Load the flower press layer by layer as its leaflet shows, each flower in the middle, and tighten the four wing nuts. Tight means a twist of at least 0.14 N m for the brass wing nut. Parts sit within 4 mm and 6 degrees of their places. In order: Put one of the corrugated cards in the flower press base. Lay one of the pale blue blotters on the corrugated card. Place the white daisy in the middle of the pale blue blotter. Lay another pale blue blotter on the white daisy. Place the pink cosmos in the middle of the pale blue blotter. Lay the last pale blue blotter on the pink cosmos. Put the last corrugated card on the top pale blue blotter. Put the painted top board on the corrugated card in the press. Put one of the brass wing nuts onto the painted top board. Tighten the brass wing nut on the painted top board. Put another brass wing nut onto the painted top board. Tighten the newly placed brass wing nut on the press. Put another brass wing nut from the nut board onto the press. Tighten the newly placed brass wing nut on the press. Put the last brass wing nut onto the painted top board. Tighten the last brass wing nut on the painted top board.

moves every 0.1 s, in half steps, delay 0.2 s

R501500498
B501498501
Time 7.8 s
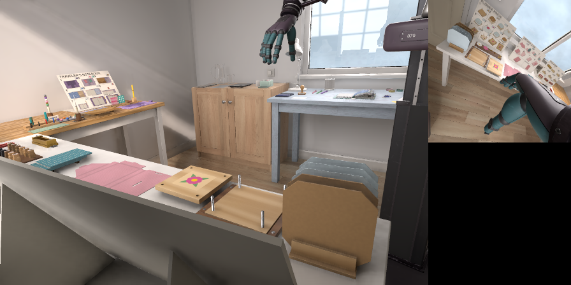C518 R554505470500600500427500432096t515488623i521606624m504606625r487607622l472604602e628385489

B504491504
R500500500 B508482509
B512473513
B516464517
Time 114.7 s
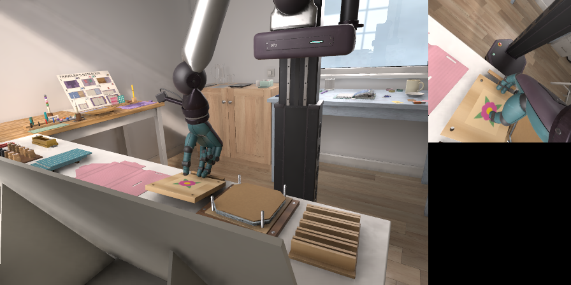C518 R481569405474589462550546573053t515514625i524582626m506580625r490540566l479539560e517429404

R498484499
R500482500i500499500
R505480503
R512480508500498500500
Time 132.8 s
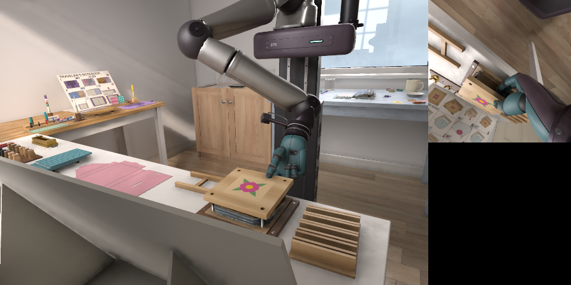C518 R526567387442505419502600504006t515540624i524561625m506561625r490543556l478541551e487489440

hold
R500498500504500498500
R500498500509500494500
R500498500515500488500
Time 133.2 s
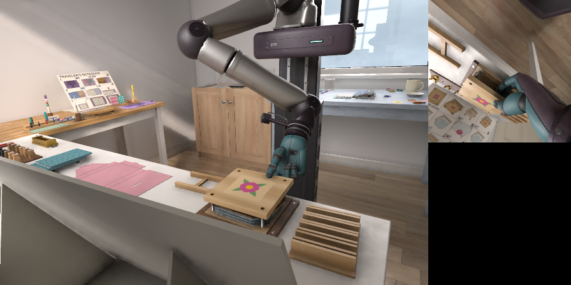C518 R526567387442505419502600504006t515540624i524561625m505561625r490543556l478541551e487489440

R498496499520500484500
R498496499523500484500
R498496499523500484500
R500498500520500487500
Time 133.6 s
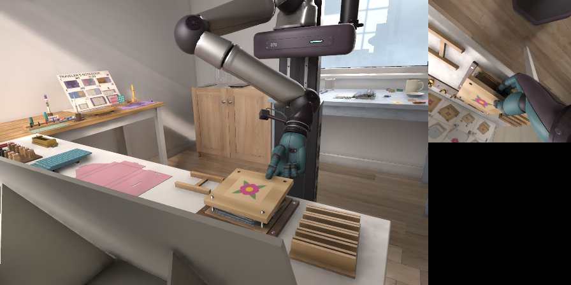C518 R526568386442516420509599513006t515540624i524561625m505561625r490543556l478541551e485485441

R500498500517500489500
R500500500510500492500
hold
hold
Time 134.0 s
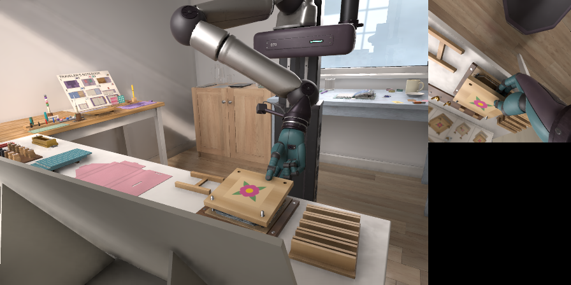C518 R526568386444529422517596524006t515541624i524561625m505562626r490543556l478541551e483479441

hold
Rt503526488i497486495m500488495
Rt501509497i499495499m500496499
Rt500499500i500501500m500501500
R499498502t500497500i501503500m500503500
Rt500495500i500505500m500505500
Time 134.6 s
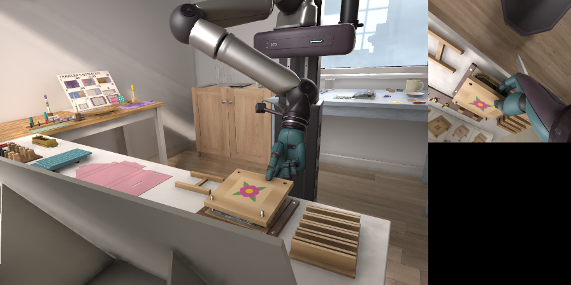C518 R526568386445530423517595525007t515540624i524562625m506562626r490543556l478541551e483478442

Rt500490500i500505500m500506500r500498504l500499503
Rm500505499r500499503
Rt500495500i499500500r500498507l501498506
Rm501501499r500499504l501499503
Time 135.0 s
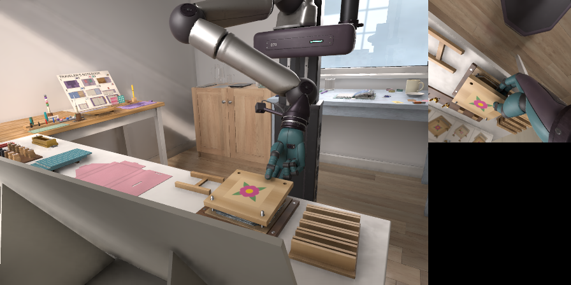C518 R525568386445530423517595525017t515534624i524567626m506567626r490542556l478541551e483478442

R500498500i500499500
R500496500r500500502l500500502
R500494500
R502494501r500500502
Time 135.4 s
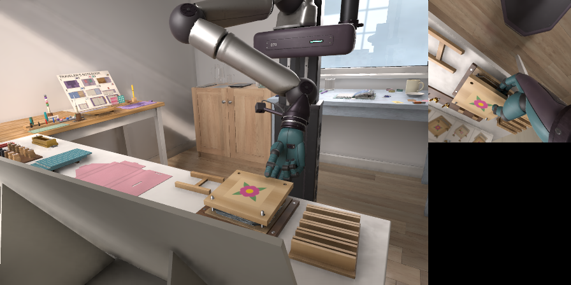C518 R525568386445530423517595525024t514529624i524568626m506569625r490540562l479539556e483478442

R504498505m500499501r500500502l500500502
R505502511
R511506517i499499499
R513508520
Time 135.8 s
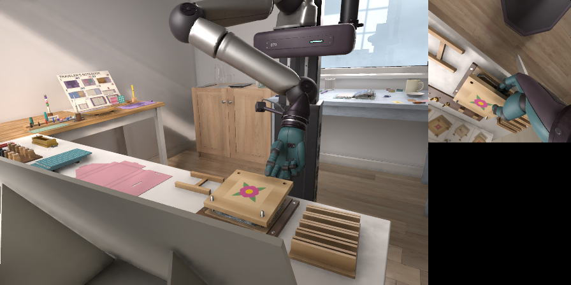C518 R525567386444530423517595525024t514529624i524568626m507568625r490540565l478539558e483478442

R516510523
R517508525503500499500i500499500
R516498530m500499500
R514482533505500496500e496488502
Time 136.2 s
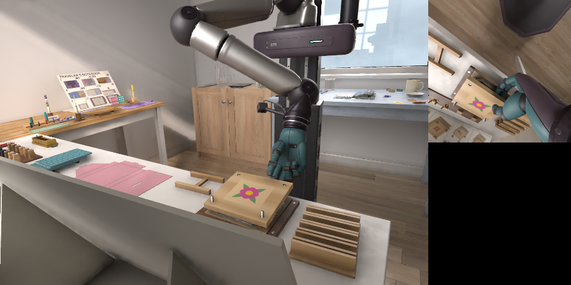C518 R527569389444530423517595525023t514529624i523568625m507568626r490540566l478539559e483480442

R502450533513500492500i500497500m500496499
R486416529522500485500m500497500
R466386523528500480500
R457376522532500478500
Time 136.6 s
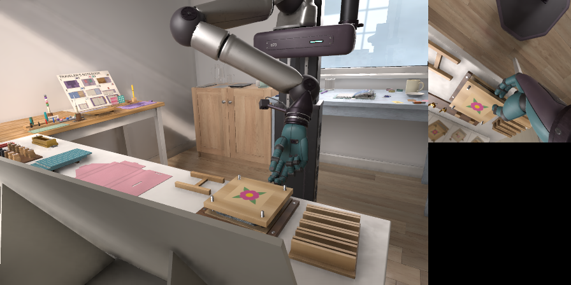C518 R529565394446536424520593529021t514529624i523565625m507565625r490540566l478539559e481474444

R462394518526500479500
R472422513520500484500
R486456507
hold
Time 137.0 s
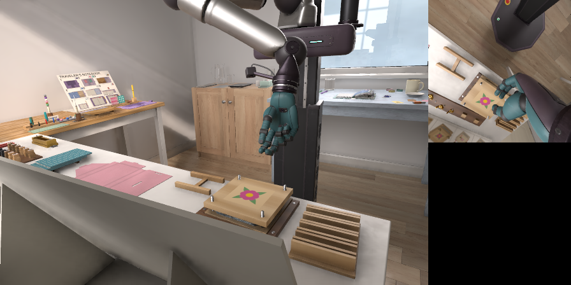C518 R524549397450552430530585543020t514529624i523564625m507564626r490540566l478539559e477452452

hold
R499498502
hold
hold
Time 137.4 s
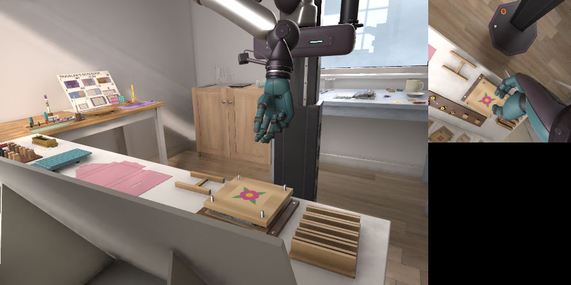C518 R522544398453557433533582547020t514529624i523564625m507564626r490540566l478539559e478443455

hold
hold
R499500502
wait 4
Rt500496501i500506502m499497497
Rt500483502i498520503m499485485
Rt500469501i497532501m499479468
Rt501467498i494532497m500487461
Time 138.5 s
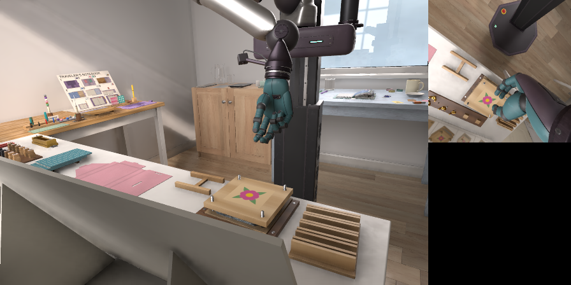C518 R522544398452557433533582546021t514529625i523566626m506563625r490540566l478539559e478443456

Rt501475496i494521495m501495467
Ri495509497m501500483
Rm500500493
Rt500498500
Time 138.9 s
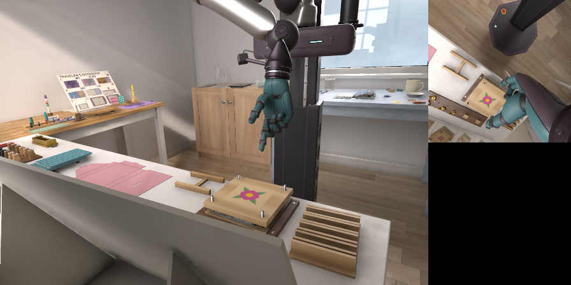C518 R522544398452557433533582546065t515493624i518603625m506544582r490540566l478539559e478443456

Rm500500499
hold
Rt500511502i500495502
R494500498502490504500t500517502i500489502
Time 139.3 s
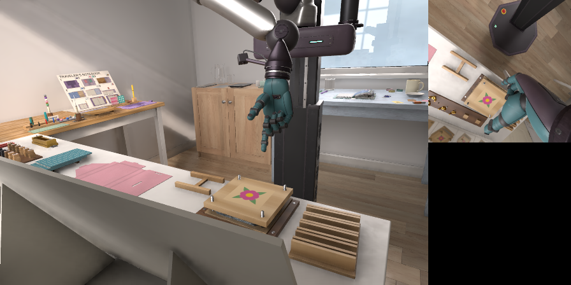C518 R522544398452557433533582546072t515487623i515606624m506544575r490540566l478539559e478443456

R483502493505476511500i500489501
R464506486509454523500t500510500i500488500
R448510477514434533500t500509499i500490499
R436512470516420542500t500511500i500489500
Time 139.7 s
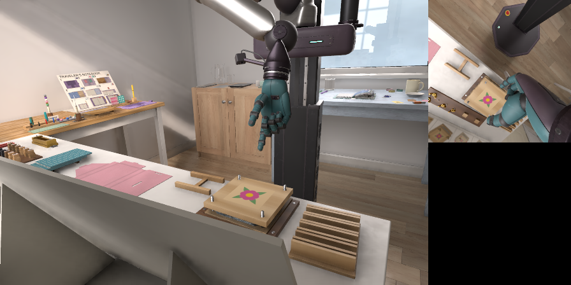C518 R520544397456557431527582550050t515504625i515593626m506544575r490540566l478539559e478441455

R429516465518412545500t500511500i500488500
R428518464518408545500t500510500i500488500
R429518463518406545500t500509500i500488500
R427518461518406545500t500509500i500488500
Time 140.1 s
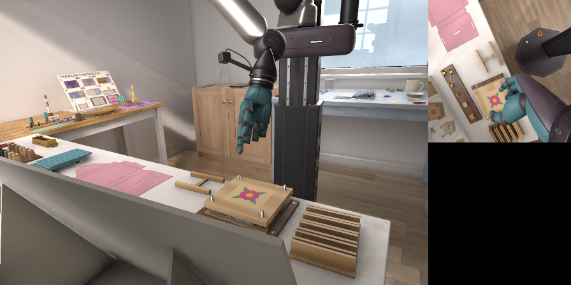C518 R510547392477556420482578560030t515516625i515579625m506544575r490540566l478539559e482433450

R427518461520406547500t500509500i500488500
R428520460520406547500t500509500i500495500
R428518460520408547500t500505500i500496500
R431518459518408548500t500500499
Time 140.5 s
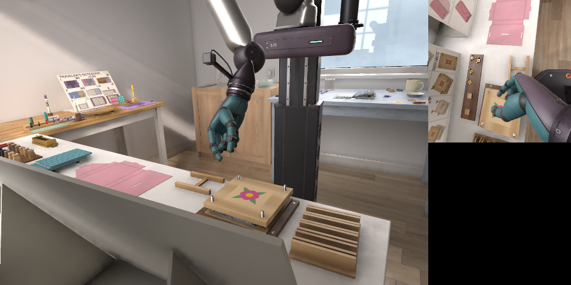C518 R499551386505563422434561545011t515527625i515564626m506544574r490540566l478539559e486426444

R431520459517408547500t500506498i501491498m500500499r500500499l501500499
R432520458518406545500t500501500i500499500m500499500r500500501l501500500
R434520459518406545500t500506499i500495499m500500499r499500500
R435520457520408547500t500499501i500503501m500500501r500500501
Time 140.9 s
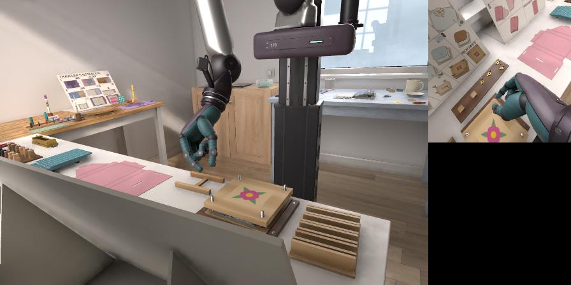C518 R488554379525575438407536506003t515533624i516558625m506544574r490540565l479539559e489425439

R437522458518408548500
R438522456517408547500
R439524458517406547500
R439524458517406547500i499501500m500500499
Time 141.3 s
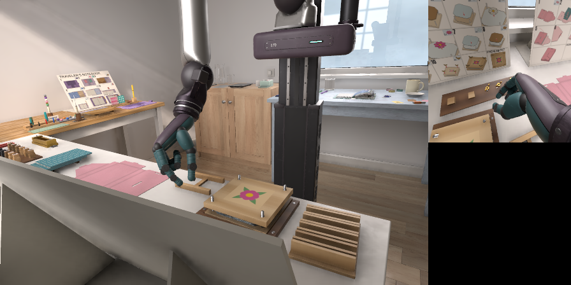C518 R477559373530588464410514458004t515533624i516560625m506544575r490540566l479539559e489428437

R441526459517408547500
R444528461518410545500
R449528464516416544500
R456522473512432537500
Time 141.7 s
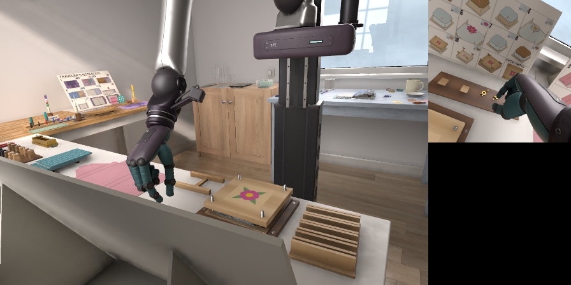C518 R467564366519597488443501418005t515532625i515561625m506544574r490540566l479539559e483437441

R466516482508450527500
R481508492504472515500
hold
hold
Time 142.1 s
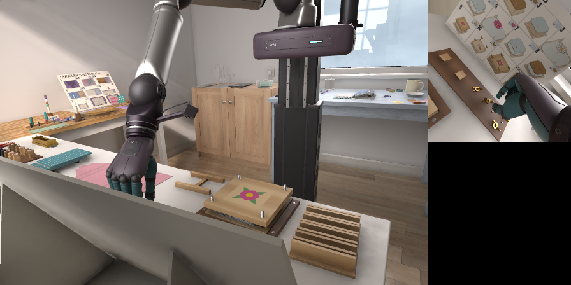C518 R459568362502600500478500402005t515532625i515561625m506544574r490540566l479539559e477455453

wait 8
R503498499
hold
hold
hold
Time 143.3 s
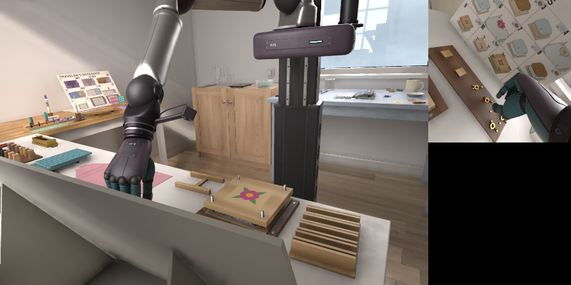C518 R459568362500600500481500402005t515532625i515561625m506544574r490540566l479539559e476458454

R503506499500498500500
R504516501
R504528501
R504536501
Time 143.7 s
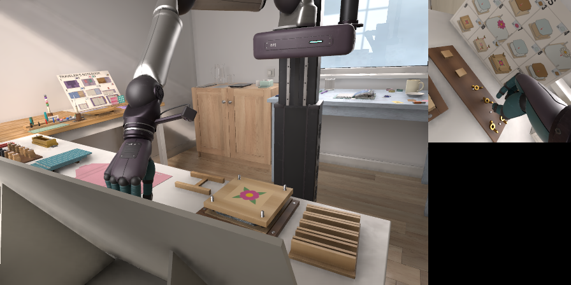C518 R459569362500600500482500402005t515532625i515561625m506544574r490540566l479539559e476458454

R504534501
R503524499
R502512501
hold
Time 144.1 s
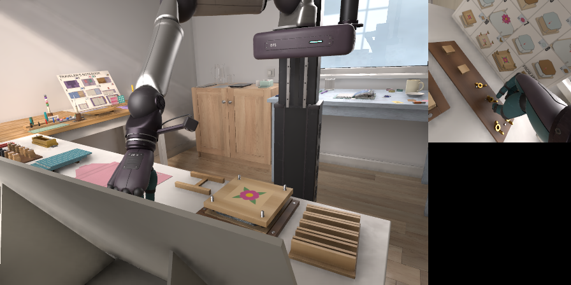C518 R459574362501600501482501402005t515532625i515561625m506544574r490540566l479539559e477463454

hold
R502500501
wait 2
Rt500506500i501495500
hold
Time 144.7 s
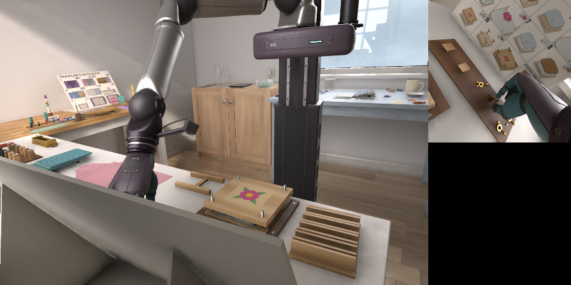C518 R459576362500600500482501402005t515532625i515561625m506544574r490540566l479539559e477465454

Rt500506500i501494500
Rt500505500i501495500
Rt500505500i501495500
Rt500504498i500496498
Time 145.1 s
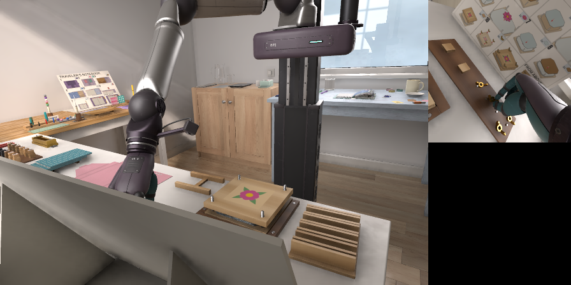C518 R459576362500600500482501402000t515538625i516555626m506544574r490540566l479539559e477465454

Rt501507497i501492497m500500498r500500498l500500498
Rt501512495i501489495m500500497r500500497
R503492502t501511496m500500497l501500497
R506482502t501511496i502489496m500500497r500500497
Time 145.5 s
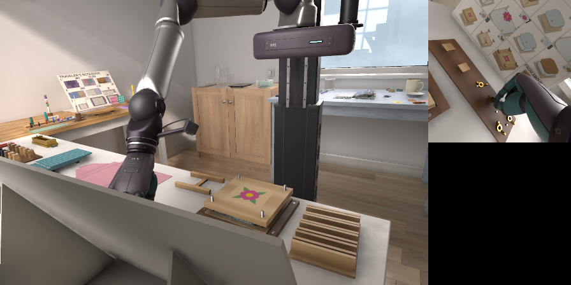C518 R459576362500600500482501402000t515540624i517553626m506544573r490540565l479539558e477465454

R522468507m500500497r500500497l501500498
R542452516499502502500m500500497l500500498
R572444529500504500500m500500497r499500497l500500498
R596442540500506500500
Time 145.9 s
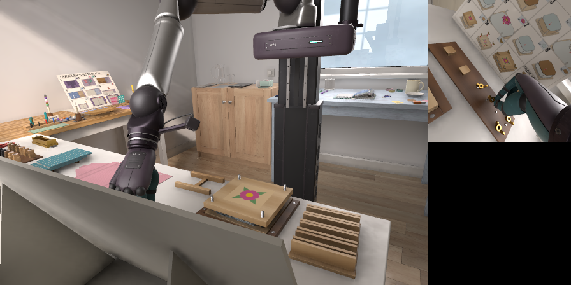C518 R461573362500600500482500402000t515541624i516553626m506544569r491540561l480539556e477462453

R609446548500506500500m500500497r500501497l500501498
R610450551500508500500
R596456547500508500500m500500497r500501498l500501498
R576468538502506501500
